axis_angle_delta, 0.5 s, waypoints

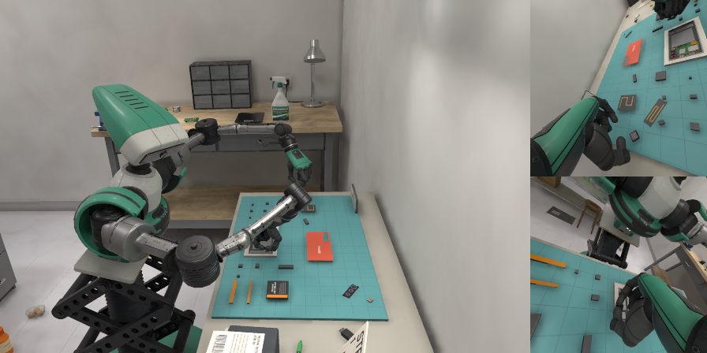R 485 -105 41, 1 0 -100, -92 40 -1, 0, tips 18 35 106, 19 55 108, 6 45 63, -10 42 56, -22 41 51. L 585 299 68, 0 0 -100, -62 78 0, 16, tips 17 -25 107, 17 -69 107, 6 -44 74, -10 -40 66, -21 -39 60. Base. Camera 583 -1165 752, -8 91 -40, 100 6 -4

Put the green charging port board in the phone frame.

right position: -2.0 3.3 -1.6; rotation: 0.00 0.01 1.00 23.4; thumb: 0.1 0.6 -0.3; index: 0.1 -0.5 -0.3; middle: 0.0 0.0 0.0; ring: 0.0 -0.1 0.1; little: 0.0 0.0 0.0
left position: 0.0 0.0 0.1; gripper: 1.6; thumb: 0.0 0.0 0.0; index: 0.0 0.0 0.1; middle: 0.0 0.0 0.0; ring: 0.0 0.0 0.0; little: 0.0 0.0 0.0
base: 0.0 0.1 0.0
